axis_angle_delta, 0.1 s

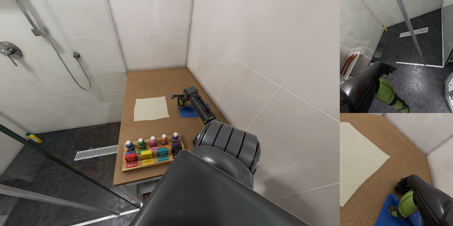R 367 -638 844, 0 0 -100, 72 -70 0, 47, tips 15 16 124, 21 78 125, 4 78 125, -13 78 122, -27 80 109. L 280 320 724, -17 1 -99, -99 0 17, 96, tips 15 12 123, 21 -106 124, 4 -106 125, -13 -107 122, -28 -104 102. Base. Head -55 45. Camera 67 -68 1415, 41 -58 -71, -82 -57 0

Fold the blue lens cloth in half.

right position: 0.0 0.0 -0.2; rotation: -0.66 -0.57 -0.49 0.1; gripper: 4.7; thumb: 0.0 -0.1 0.0; index: 0.0 0.0 0.0; middle: 0.0 0.0 0.0; ring: 0.0 0.0 0.0; little: 0.0 0.0 0.0
left position: 0.0 0.0 0.0
base: 0.0 0.0 0.0
